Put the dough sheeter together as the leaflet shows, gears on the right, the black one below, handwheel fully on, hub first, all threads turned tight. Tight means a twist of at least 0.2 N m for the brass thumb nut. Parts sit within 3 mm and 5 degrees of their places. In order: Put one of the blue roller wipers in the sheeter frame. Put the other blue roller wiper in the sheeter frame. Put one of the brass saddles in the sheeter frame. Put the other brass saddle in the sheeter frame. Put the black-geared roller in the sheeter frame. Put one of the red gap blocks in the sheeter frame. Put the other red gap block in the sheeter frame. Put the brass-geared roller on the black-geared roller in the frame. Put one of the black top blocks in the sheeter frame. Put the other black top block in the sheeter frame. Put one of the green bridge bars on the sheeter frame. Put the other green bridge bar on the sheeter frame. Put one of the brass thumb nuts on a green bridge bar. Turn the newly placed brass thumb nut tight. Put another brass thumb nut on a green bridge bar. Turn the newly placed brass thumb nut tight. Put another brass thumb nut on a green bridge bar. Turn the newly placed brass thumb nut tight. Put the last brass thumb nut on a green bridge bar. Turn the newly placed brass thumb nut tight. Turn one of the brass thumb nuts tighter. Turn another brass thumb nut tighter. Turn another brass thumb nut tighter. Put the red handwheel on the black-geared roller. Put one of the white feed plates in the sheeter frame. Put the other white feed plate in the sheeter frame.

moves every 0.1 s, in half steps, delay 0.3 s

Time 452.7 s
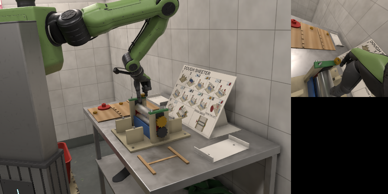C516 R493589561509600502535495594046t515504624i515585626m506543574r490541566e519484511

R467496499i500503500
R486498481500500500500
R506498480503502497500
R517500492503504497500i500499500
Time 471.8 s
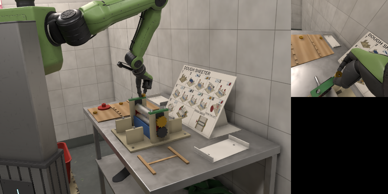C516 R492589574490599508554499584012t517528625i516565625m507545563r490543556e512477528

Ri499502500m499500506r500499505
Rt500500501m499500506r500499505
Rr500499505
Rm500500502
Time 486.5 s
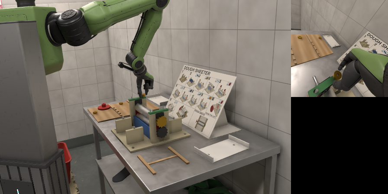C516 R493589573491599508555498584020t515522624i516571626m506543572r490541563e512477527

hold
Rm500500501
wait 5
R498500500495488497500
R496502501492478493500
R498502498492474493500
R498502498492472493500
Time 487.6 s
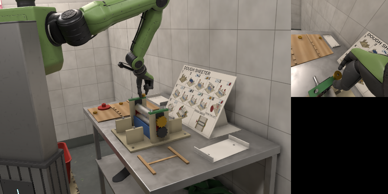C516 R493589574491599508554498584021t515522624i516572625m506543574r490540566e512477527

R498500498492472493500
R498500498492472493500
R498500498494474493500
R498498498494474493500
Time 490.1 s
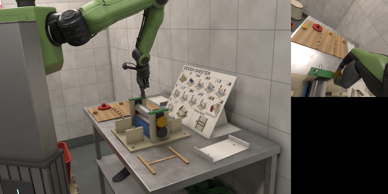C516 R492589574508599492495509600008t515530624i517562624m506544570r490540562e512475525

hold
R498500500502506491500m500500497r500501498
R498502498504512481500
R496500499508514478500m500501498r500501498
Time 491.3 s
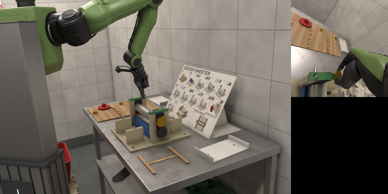C516 R492589574515599496515502599009t512530624i517562624m506545563r490543556e508474534

R504500499506518511500t512535484
R504500499506518511500
R504500499506518511500t515535484
R504500499506518509500
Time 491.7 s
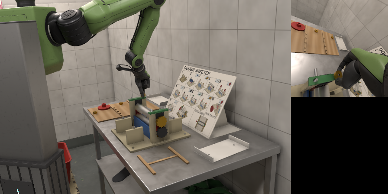C516 R492589574505600498528500596008t510530623i518562624m506545563r490543556e510475530

R504500499506518509500
R503500497506518509500
R503500497506518509500t517535484
R503500497506518509500
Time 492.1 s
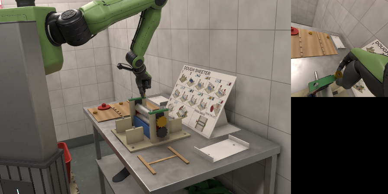C516 R492589574497600502540500592008t509530623i518562625m506545563r490543556e511476528

R503500497506518507500t518535484
R503500497505512503500
Rt519536483
hold
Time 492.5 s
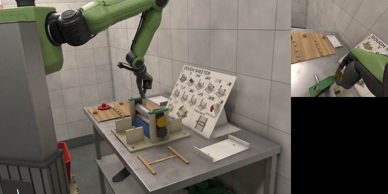C516 R492589573491599506551500586008t509530623i518562625m506545563r490543556e512477527

hold
Rt511519494i501484494
Rt499500500i500499500
Rt500499500i500501500
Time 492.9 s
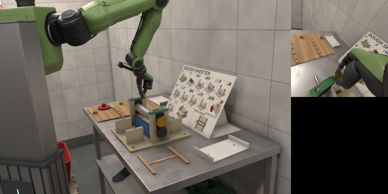C516 R492589573490599507553499585008t509530623i518562625m506545563r490543556e512477527

Rt500498500i500503500
Rt501497500i500504500
R500500498t502493500i499507500m500499503r500499503
Rt505493500i498505500m500499507r500498506
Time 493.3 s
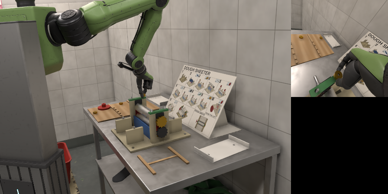C516 R492589574490599507554499584012t508528624i518564625m506545563r490543556e512477527

Rt505497500i498503500m500498507r500497506
Ri498501500m500500507r500499506
Rt502501501m500500505r500500505
hold
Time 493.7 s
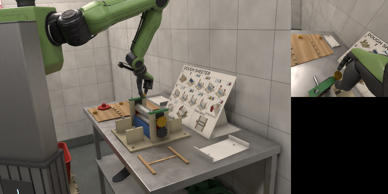C516 R492589574490599508554499584021t512521624i517570625m506544567r490541560e512477527

Rm500500502
hold
hold
R500494498e500494500
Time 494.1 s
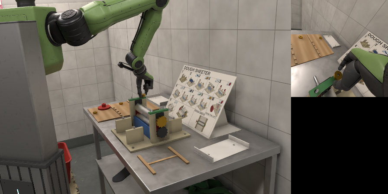C516 R492589574490599508554499584021t514522624i516571625m506543573r490541566e512477527

R500482498e500482500
R499468496e498468502
R499462496e498462502
R500470498e498470502
R500486498e499486504
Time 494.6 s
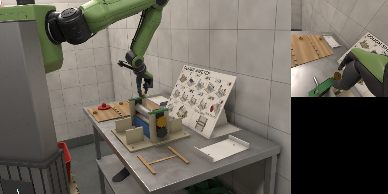C516 R492585574490599508554499584020t514522625i516571625m506543574r490541566e512474527

Re499496504
hold
hold
hold
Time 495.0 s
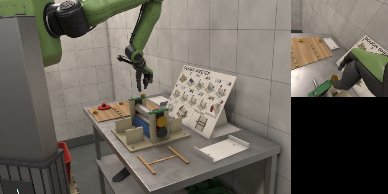C516 R492581574490599508554499584020t514522625i516571625m506543574r490541566e512470527

B500500501
B500500507
B500500519
B500500534
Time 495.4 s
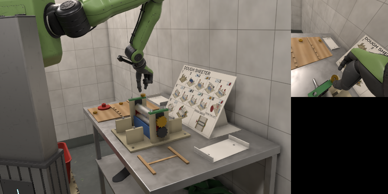C516 R492581574490599508554499584020t514522625i516571625m506543574r490541566e512470527

R498500500 B500500547
B500500557
R496500501 B500500564
B500500570
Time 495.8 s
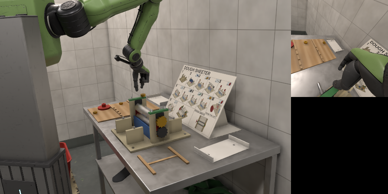C516 R484581582489599507546499589020t514522625i516571625m506543574r490541566e508470538

B501500573
B501500574
B500500572
B500500567
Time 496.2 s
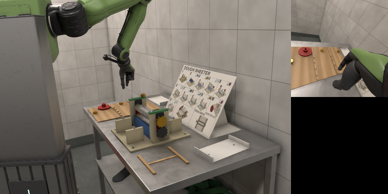C516 R462581600489599504527499596020t514522625i516571625m506543574r490541566e494470562

B500500560
B500500550
B500500539
R503498497 B500500526
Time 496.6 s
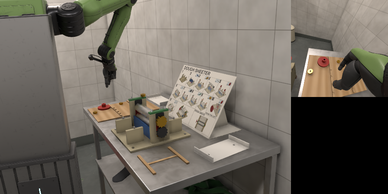C516 R438581612488599502506499600020t514522625i516571625m506543574r490541566e477470581

B500500513
R505500495
hold
hold
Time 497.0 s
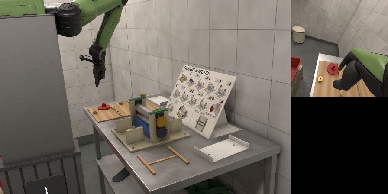C516 R427581616488599501498499600020t514522625i516571625m506543574r490541566e469470588

hold
hold
R510504520500498500500t501497500i500504500
R524508546500496498500
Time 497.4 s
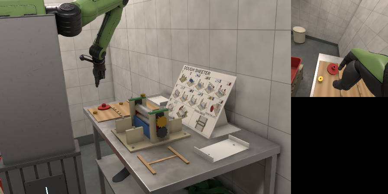C516 R428581615488599501498499600020t514522625i516571625m506543574r490541566e470470588

R537508570501496496500
R546504582501496496500
R551498585501494496500
R556490582501494496500
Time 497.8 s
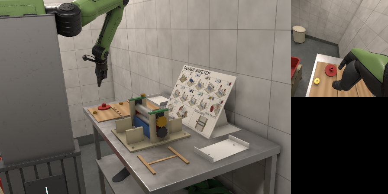C516 R432583624489599501496499600025t515519625i516574625m506543574r490541566e471470587

R561482577501494496500
R562476573501494496500
R566470570501494496500
R567464565501494496500
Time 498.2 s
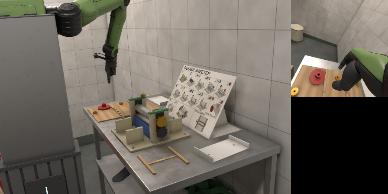C516 R444581643492600500491499600025t515519625i516575625m506543574r490541566e473471586

R568458559501494496500
R570452552501496496500
R573448546501496496500
R574444539501494496500
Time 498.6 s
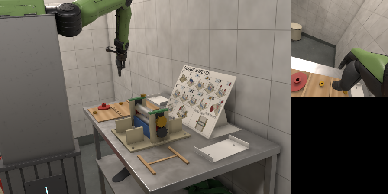C516 R459574658495600500486499599025t515519625i516575625m506543574r490541566e474472585

R573440534499494496500
R571438526499494496500
R563442517501494496500
R551448510
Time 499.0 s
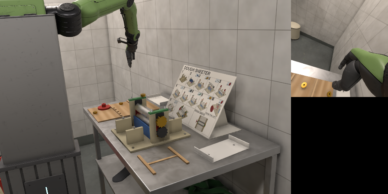C516 R476562668498600500482500598025t515519625i516575625m506543574r490541566e476473584

R538460504502498498500
R527472500500498498500
R514484497
hold
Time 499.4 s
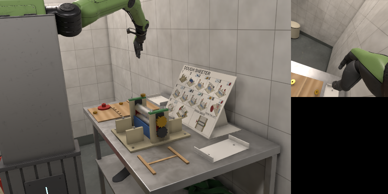C516 R487552671499600500479500598025t515519625i516575625m506543574r490541566e477473584

hold
hold
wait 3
R497500497
hold
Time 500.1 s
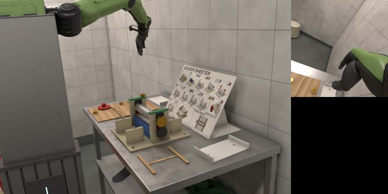C516 R489549671500600500478500598025t515519625i516575625m506543574r490541566e477473584

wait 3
R499506494e500508500
R499516496e500518500
R501526496e500528500
R501532496e500534500
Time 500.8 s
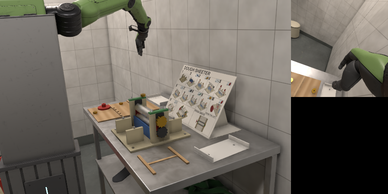C516 R489549671500600500478500598025t515519625i516575625m506543574r490541566e477473584

R499540496e500538500
R499548496e498544500
R499552496e498546502
R499548496e498544500
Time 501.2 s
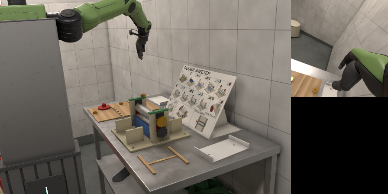C516 R489557671500600500478500598025t515519625i516575625m506543574r490541566e477481584

R500546498e500544500
R502542498e500544500
R502540498e500542500
R500544498e500544500
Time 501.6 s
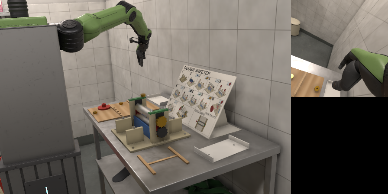C516 R489567671501600500479500598025t515519625i516575625m506543574r490541566e477489584

R499546496e500544500
R500546498e500544500
R500544498e500544500
R500542498e500542500
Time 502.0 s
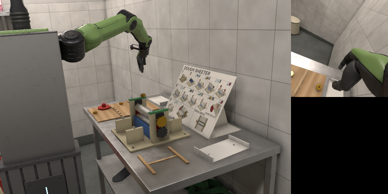C516 R489579671501600500479500598025t515519625i516575625m506543574r490541566e477502584

R500542498e500542500
R502542498e500542500
R502542498e500542500
R500544498e500544500
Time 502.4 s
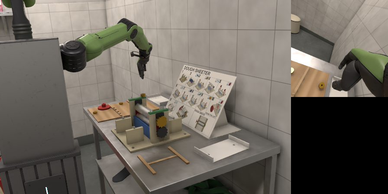C516 R489589671501600500479500598025t515519625i516575625m506543574r490541566e477512584

R499546496e500544500
R499544496e500544500
R500544498e500544500
R500542498e498542500
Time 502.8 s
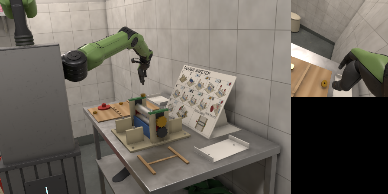C516 R489597671501600500479500598025t515519625i516575625m506543574r490541566e477519584

R500542498e500544500
R502540498e500542500
R502536498e500542500
R500528498e500536500
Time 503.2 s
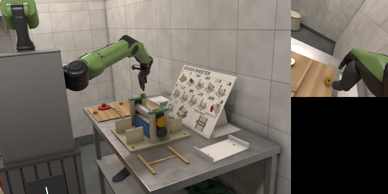C516 R489608671501600500479500598025t515519625i516575625m506543574r490541566e477531584

R499518496e500522500
R499508496e500508500
hold
hold
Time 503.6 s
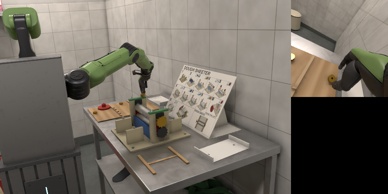C516 R489615671500600500478500598025t515519625i516575625m506543574r490541566e477539584

hold
R499506496
R499518496e500518500
R499532496e500536500
R502542498e500544500
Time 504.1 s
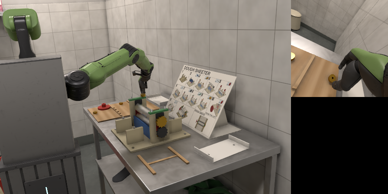C516 R489615671500600500478500598025t515519625i516575625m506543574r490541566e477539584

R502538498e500542500
R499528496e500530500
hold
hold
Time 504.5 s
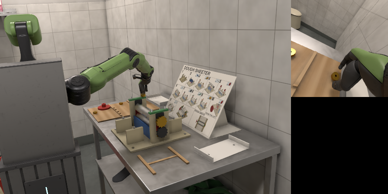C516 R489622671500600500478500598025t515519625i516575625m506543574r490541566e477546584

hold
hold
Rt500502500
Rt500511500i500492501
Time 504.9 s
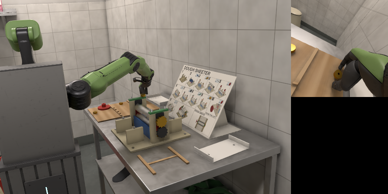C516 R489625671500600500478500598025t515519625i516575625m506543574r490541566e477549584

Rt500511500i500489501
Rt500505500i500490500
Rt500501500i500496499
Rt500506498i500493498m500500499
Rt501513497i501489497m500500497r500500497
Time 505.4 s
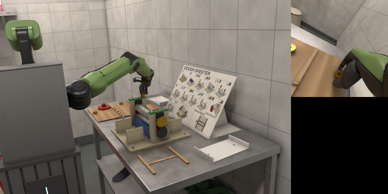C516 R489625671500600500478500598013t515528625i515568626m506543574r490541566e477549584

Rt501516495i502486496
Rt501515496m500500497r500500497
Ri502485496m500500497r500500497
Rm500500497
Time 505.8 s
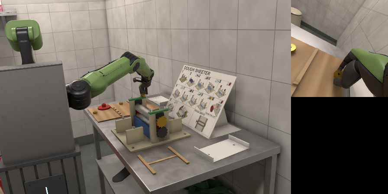C516 R489625671500600500478500598011t515529624i515565625m506544572r490541564e477550584

Rm500500497r500500497
hold
Rt500513496i502486496m500500497r500501497
R500496498
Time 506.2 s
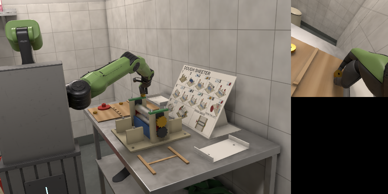C516 R489625671500600500478500598010t516530624i515565626m506544569r490541561e477550584

R500490498t500512496i502487496m500500497r500501498e500492500
R499482496t500512497r500501498e500482500
R499472496m500501498e500472500
R499464496t500514496i502486496r500501499e500466500
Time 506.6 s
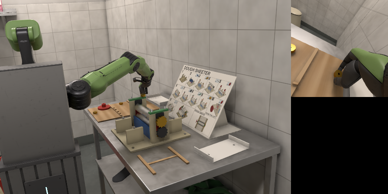C516 R489625671500600500478500598010t516530624i515565626m507544566r490542557e477549584

R499458496m500501499e500460500
R499452496e500456500
R499444496e500454500
R499444496e500454500
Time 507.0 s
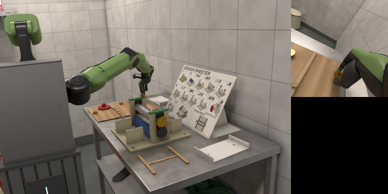C516 R489617671500600500478500598010t515529624i515565625m507545563r490543556e477542584

R499448494e500454500
R499454494e500456500
R499454494e500456500
R499454494e500456500
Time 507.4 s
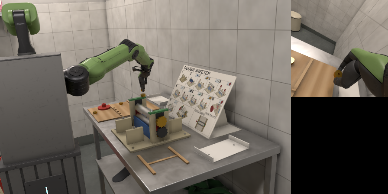C516 R489606672500600500478500598010t515530624i515565625m507545563r490543556e477531584

R499454494e500456500
R499454494e500456500
R499454494e500456500
R499454494e500456500
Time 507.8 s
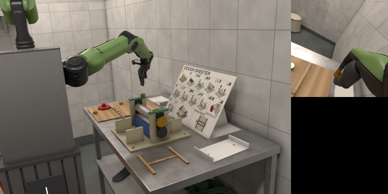C516 R489597672500600500478500598010t515530624i515565625m507545563r490543556e477524583

R499452494e500456500
R499452494e500456500
R499452494e500456500
R499454494e500456500
